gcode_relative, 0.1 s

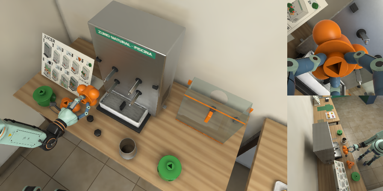R 509 -299 247, 91 -39 -13, -32 -87 37, 33, tips 0 -25 145, 22 12 145, -20 12 145. Base. Camera 40 -637 1095, 53 4 -84, 10 -99 2

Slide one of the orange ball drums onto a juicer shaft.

G91 G1 X-6.8 Y-8.9 Z-12.7 A1.9 B-2.7 C-0.6 S18.5
